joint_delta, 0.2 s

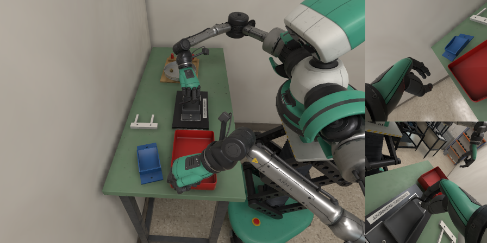R joints 108 49 -97 96 134 -72 -73, 462 -98 109, -1 7 -100, -38 92 7, 0, tips 15 39 124, 23 53 125, 6 54 126, -10 43 56, -22 41 51. L joints 49 89 -23 125 77 -74 37, 464 332 169, 0 0 -100, -100 1 0, 21, tips 15 -29 124, 24 -65 125, 6 -64 125, -10 -40 66, -22 -39 60. Torso joints 210. Base. Camera 448 622 695, 6 -70 -71, -100 -7 -2

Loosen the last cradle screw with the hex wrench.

R546628451647401670751500t501515495i498491496m500492496r500500500l500500500 L498500498500497502501499t500500500i500501500m500500500r500500500l500500500 T501 B500500500
